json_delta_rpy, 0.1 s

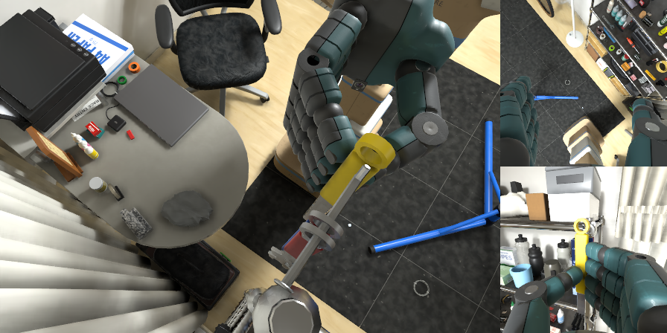R 809 88 1071, 96 28 -2, 28 -96 0, 3, tips 0 -15 177, 43 13 182, 14 13 182, -14 13 182, -43 13 182. L 369 603 886, 29 30 -91, 80 -60 6, 156, tips 0 97 180, 43 -93 183, 14 -93 183, -14 -93 183, -43 -93 183. Camera 948 82 1350, -28 -19 -94, -60 80 2

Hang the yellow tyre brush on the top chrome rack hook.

{"right": {"position": {"x": 0.0, "y": -0.5, "z": 0.1}, "grip": 0.00}, "left": {"position": {"x": -0.4, "y": -0.4, "z": 0.3}}}
